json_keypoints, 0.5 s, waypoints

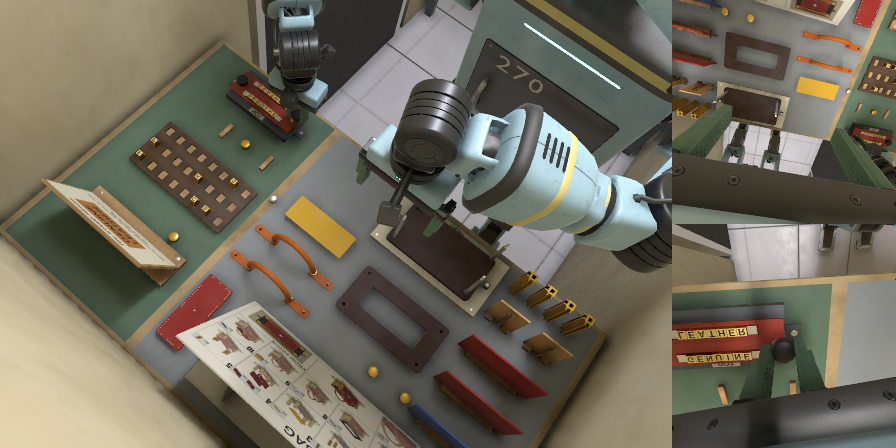R 283 -389 66, 0 1 -100, -17 99 1, 23. L 458 -61 399, 0 0 -100, 0 -100 0, 110. Base. Camera 796 26 1115, -33 -17 -93, -63 77 9
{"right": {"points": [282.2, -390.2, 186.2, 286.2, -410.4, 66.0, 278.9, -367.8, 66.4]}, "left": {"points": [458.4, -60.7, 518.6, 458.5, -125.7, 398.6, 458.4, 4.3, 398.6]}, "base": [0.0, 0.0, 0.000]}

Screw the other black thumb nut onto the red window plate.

{"right": {"points": [282.1, -400.9, 180.6, 284.2, -410.0, 60.6, 280.8, -390.3, 60.7]}, "left": {"points": [458.9, -60.3, 518.7, 459.0, -125.4, 398.7, 458.8, 4.6, 398.7]}, "base": [-0.1, 0.0, 0.000]}
